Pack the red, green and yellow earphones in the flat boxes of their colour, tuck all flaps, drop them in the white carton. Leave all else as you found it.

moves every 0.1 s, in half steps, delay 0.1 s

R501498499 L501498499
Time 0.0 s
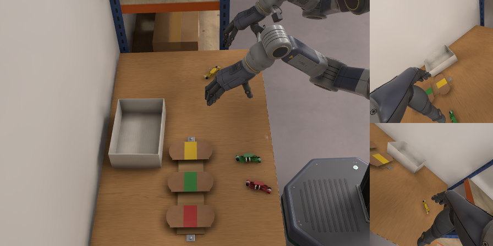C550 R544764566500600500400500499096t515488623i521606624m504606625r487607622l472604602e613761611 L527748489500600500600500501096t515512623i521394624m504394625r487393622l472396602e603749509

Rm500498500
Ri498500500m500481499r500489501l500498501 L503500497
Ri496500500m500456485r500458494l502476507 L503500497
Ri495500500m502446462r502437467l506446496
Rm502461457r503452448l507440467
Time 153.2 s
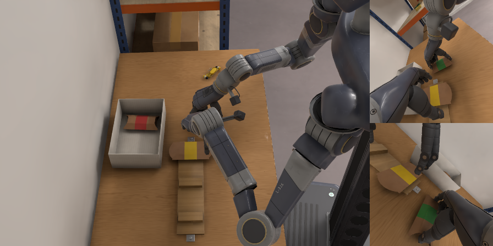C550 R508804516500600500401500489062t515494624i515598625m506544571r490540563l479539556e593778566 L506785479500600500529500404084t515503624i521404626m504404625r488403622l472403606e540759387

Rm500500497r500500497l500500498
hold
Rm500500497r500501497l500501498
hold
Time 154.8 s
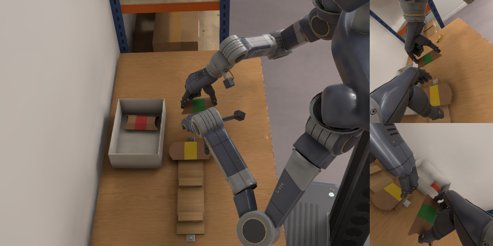C550 R501782513500600500400500491062t515494624i516598625m506545563r490542556l478542551e571768569 L506785479500600499529499404084t515503624i521404626m504404625r488403622l472403606e540759387

R388494459501510501500e410452461
R384496460500510503500e416452453
R384496460500508503500e424450445
R384496460501508504500e430448436
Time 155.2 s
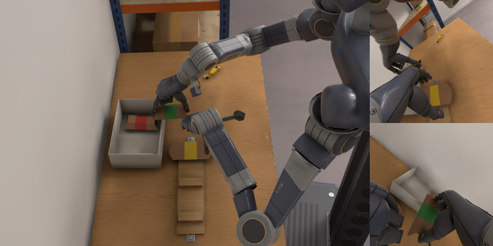C550 R477780505500600501400500498063t516494624i516598625m506545563r490543556l478542551e551757562 L506785479500600499529499404084t515503624i521404626m504404625r488403622l472403606e540759387

R398496466501508504500e443452438
R426496476500506503500e460462450
R455498487
R482500498
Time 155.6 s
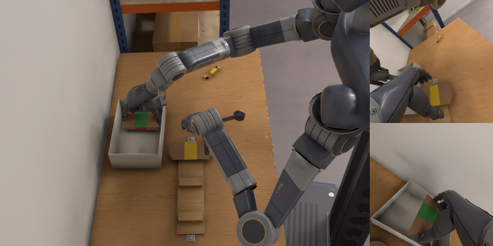C550 R456779496500600501400500503063t516494624i516598625m506545563r490543556l478542551e539747549 L505785479500600500529500404084t515503624i521404626m504404625r488403622l472403606e540759387

hold
hold
hold
hold
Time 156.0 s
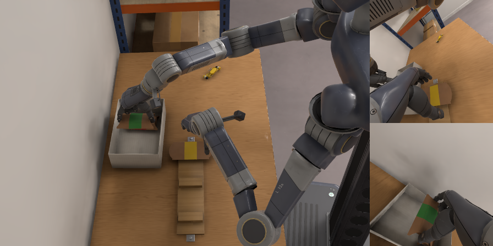C550 R453779496499600501400499503063t516494624i516598625m506545563r490543556l478542551e538746547 L506785479500600500529500404084t515503624i521404626m504404625r488403622l472403606e540759387

hold
R501500504
hold
R503500503
hold
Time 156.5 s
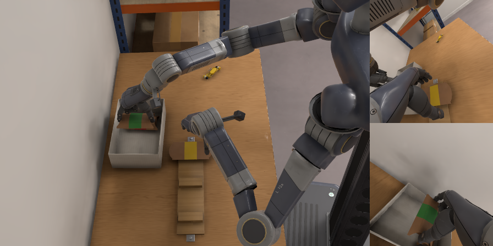C550 R453780496499600501400499503063t516494624i516598625m506545563r490543556l478542551e538746547 L506785479500600500529500404084t515503624i521404626m504404625r488403622l472403606e540759387

hold
R501520504501500501500
R501542507
R501560507
R500564503
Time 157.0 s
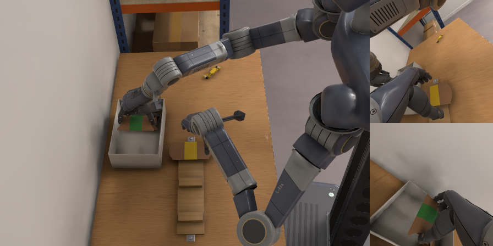C550 R453784497499600502400499503063t516494624i516598625m506545563r490543556l478542551e539748547 L506785479500600500529500404084t515503624i521404626m504404625r488403622l472403606e540759387

R503564500
R504556499
R503544500
R503532500
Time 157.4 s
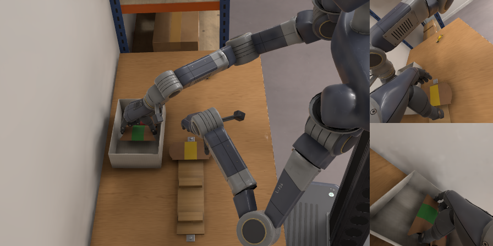C550 R453798498499600502400499503062t516494624i516598625m506545563r490543556l478542551e542754546 L506785479500600500529500404084t515503624i521404626m504404625r488403622l472403606e540759387

R501518501
hold
hold
hold
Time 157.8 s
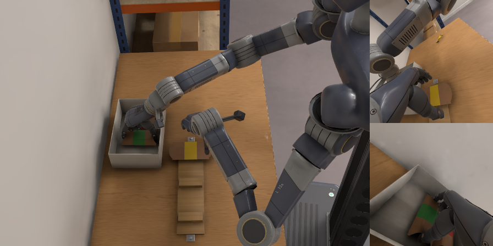C550 R453803497498600502400498503063t516494624i516598625m506545563r490543556l478542551e543755545 L506785479500600500529500404084t515503624i521404626m504404625r488403622l472403606e540759387

Rt502532501i500469501
Rt501511502i500489502
Rt500499500i500501500
Rt500498500i501502500
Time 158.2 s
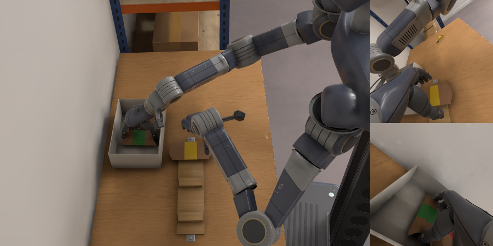C550 R453803498499600502400499503063t516493624i515599625m506545563r490543556l478542551e543755545 L506785479500600500529500404084t515503624i521404626m504404625r488403622l472403606e540759387

R503498500t500498500i501502500
Rt500498500i500502500
Ri500501500
hold
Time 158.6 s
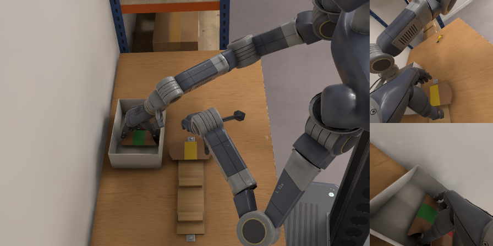C550 R453803497498600502400498503070t516489623i516604624m506545563r490543556l478542551e543755545 L506785479500600500529500404084t515503624i521404626m504404625r488403622l472403606e540759387

hold
hold
R503496500e496492504
R503478500
R501456501
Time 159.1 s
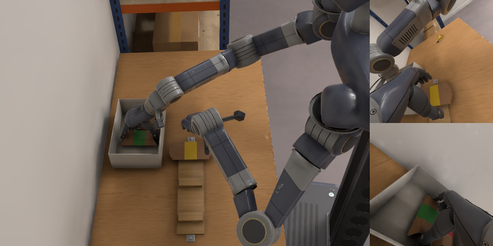C550 R453803497498600501400498503071t516488623i516604624m506545563r490543556l478542551e542755546 L506785479500600500529500404084t515503624i521404626m504404625r488403622l472403606e540759387

R501436501500498500500t500501500m500499504r500499502l501498502
R501424501m500498507r500498506l500499503
R501412501t499501500i499500500m500498508l501498505
R503408500m500500506l500499504
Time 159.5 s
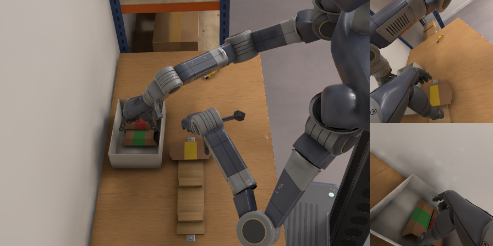C550 R453790498498600502400498502069t516489623i516604625m506544567r490541559l478541553e540751547 L506785479500600500529500404084t515503624i521404626m504404625r488403622l472403606e540759387

R503440500m500501504r500500502
R503478500m500501503r500500502l500500502
Rr500500502e497494503
Rr500500502l501500502
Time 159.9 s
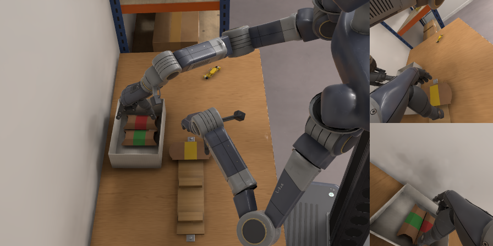C550 R453778497498600502400498502069t515490623i515604624m506544573r490540563l478540557e538746547 L506785479500600500529500404084t515503624i521404626m504404625r488403622l472403606e540759387

Rr500500502
hold
Rl500499501
R501498499
hold
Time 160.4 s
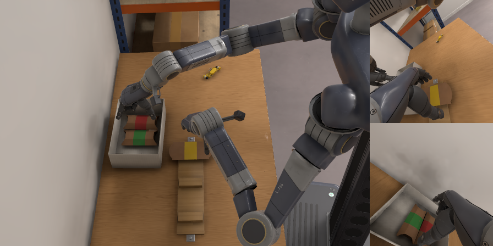C550 R453778497498600502400498502069t515490623i515604624m506544574r490540566l479539560e538745548 L506785479500600500529500404084t515503624i521404626m504404625r488403622l472403606e540759387

hold
hold
R518500519496504501500t500512501i500492501 L499498501500502500500
R537502542493510501500t500516501i500488501 L494498503500504500500
R557504570489516502500t500514500i500487500 L488496505500506500500
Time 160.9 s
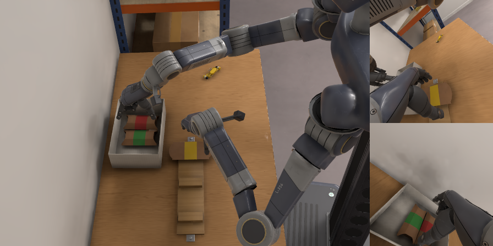C550 R454778498498600501400498503064t515493624i515601625m506544574r490540566l478539560e538747549 L505785479500600500528500404084t515503624i521404626m504404625r488403622l472403606e540759387

R571506589486518502500t500512500i500489500e568552571 L486496508500508500500
R577508598484520501500t500514500i500489500e582554568 L484496506500508500500
R578510596484520501500t500508500i500488500e590556553 L483496505500508500500
R578512594484520501500t500504500i500490500e597556541 L483496505501508501500
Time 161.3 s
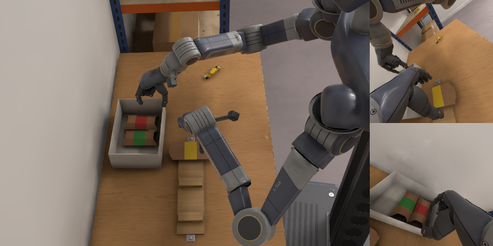C550 R468779516496600491401497517036t515512624i515584626m506544574r490540566l478539560e553758563 L502784480500600500523499403084t515503624i521404626m504404625r488403622l472403606e537757388

R578514594486520502500t500502500i500495500e602554528 L483498505501508501500
R578516596486520502500i500497500e608554514 L484500504500510500500
R580518598486518502500t500503500e612552497 L487502504500510500500
R581520599487518504500i500495499e611550479 L491506502500510500500
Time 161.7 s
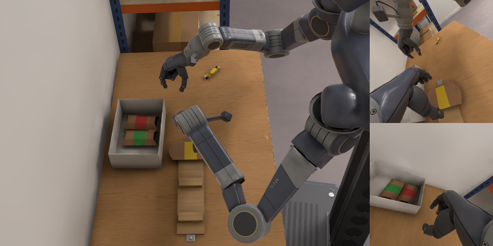C550 R484782536491598480405498532027t515517624i515575626m506544574r490540566l478539560e576770570 L498784481500600500517500401084t515503624i521404626m504404625r488403622l472403606e534755390

R582524601487520504500t500510499i501488498m500500497r500500498l501501498e608546460 L496510501500510500500
R580526601487520504500t500501500i500501500m500499500r500500501l501500500e596540444 L497512500499510501500
R578526599488518505500m500500501r500500501e578534434 L499514501500510500500
R580526598488518505500l500500501e558526433 L500516500500510500500
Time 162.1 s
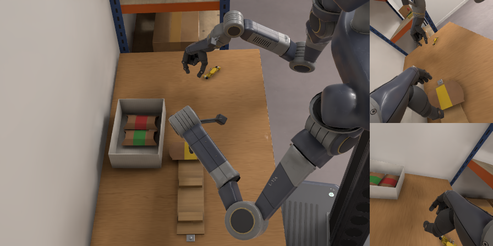C550 R501787558484595472411498546017t515523624i516567624m507544573r490540565l479539559e599781561 L496786481500600500509500400084t515503624i521404626m504404625r488403622l472403606e533755391

R576524594488518505500 L501518499501510501500
R561518575490514504500 L503514500501508501500
R543514550493508501500 L501510501500506500500
R523506525497504500500
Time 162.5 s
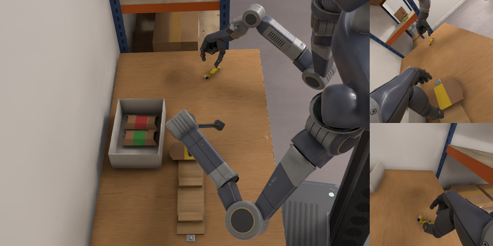C550 R516792577476591466418499557023t515520624i515574625m507544574r490540566l479539560e609785548 L496790482500600500502500400084t515503624i521404626m504404625r488403622l472403606e533756392

R507502507
hold
hold
hold
